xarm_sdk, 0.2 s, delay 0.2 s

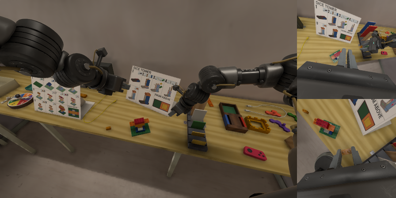R 534 -224 203, 34 27 -90, 64 -77 1, 30. L 530 10 416, 52 -54 -66, -64 -76 10, 6. Base. Camera 132 -15 698, 73 -13 -67, -18 -98 0
right.set_servo_cartesian([533.9, -224.3, 203.0, 179.7, -25.5, 39.7])
right.set_gripper_position(233)
left.set_servo_cartesian([529.7, 9.9, 415.8, 171.1, -47.7, -33.8])
left.set_gripper_position(49)
base.move(0.0, 0.0, 0.0)

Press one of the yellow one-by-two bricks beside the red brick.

right.set_servo_cartesian([554.0, -183.8, 201.1, 179.9, -25.8, 56.2])
right.set_gripper_position(0)
left.set_servo_cartesian([573.4, -16.2, 331.6, 176.9, -52.6, -38.4])
left.set_gripper_position(63)
